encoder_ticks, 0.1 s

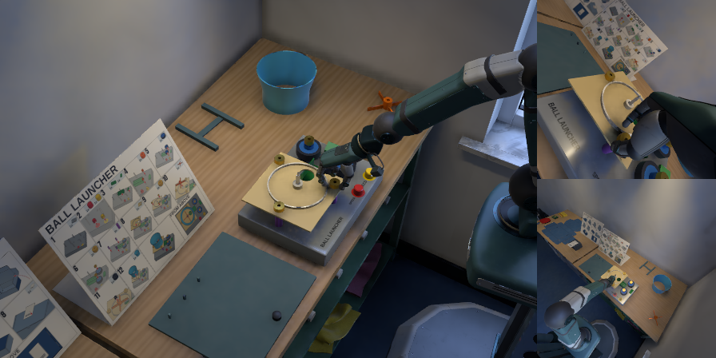R joints -10 7 129 7 0, 516 94 978, 0 0 -100, 99 17 0, 17, tips 16 24 125, 15 69 126, 6 44 74. Torso joints 602. Base. Camera 190 1210 2249, 28 -62 -74, -91 -42 0
1937,2132,3516,2125,2046,17,16,24,125,15,69,126,6,44,74,602,0,0,2048

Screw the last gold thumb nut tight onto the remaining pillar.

1959,2130,3522,2123,2047,17,15,25,125,15,69,126,6,44,74,602,0,0,2048
